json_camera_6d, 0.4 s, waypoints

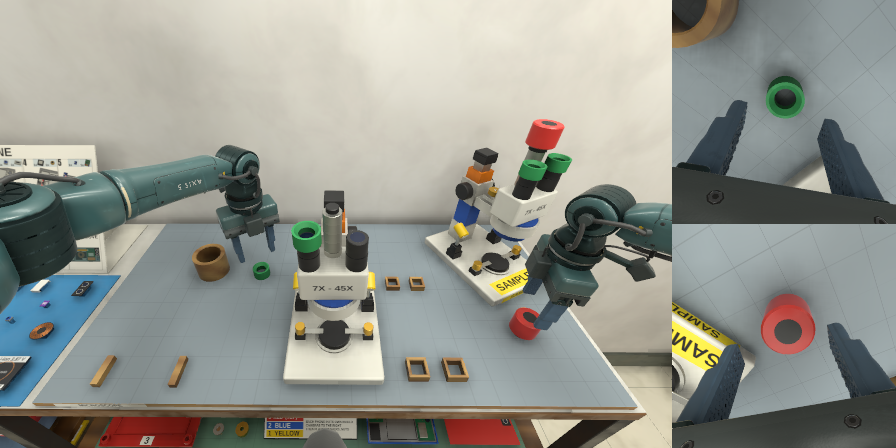R 362 146 537, 0 79 61, -24 60 -77, 67. L -176 59 659, 0 79 62, 86 -31 40, 58. Base. Head -2 38. Camera 1336, 0 -79 -61
{"right": {"position": [0.362, 0.146, 0.537], "rotation": [0.971, 0.149, -0.188, -0.240, 0.596, -0.766], "gripper": 0.067}, "left": {"position": [-0.176, 0.059, 0.659], "rotation": [-0.509, -0.533, 0.676, 0.861, -0.312, 0.402], "gripper": 0.058}, "base": [0.000, 0.000, 0.000], "head": [-0.033, 0.655]}

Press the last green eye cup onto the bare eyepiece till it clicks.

{"right": {"position": [0.363, 0.146, 0.537], "rotation": [0.971, 0.149, -0.188, -0.240, 0.596, -0.767], "gripper": 0.068}, "left": {"position": [-0.177, 0.061, 0.661], "rotation": [-0.507, -0.536, 0.675, 0.862, -0.313, 0.399], "gripper": 0.058}, "base": [0.000, 0.000, 0.000], "head": [-0.041, 0.655]}
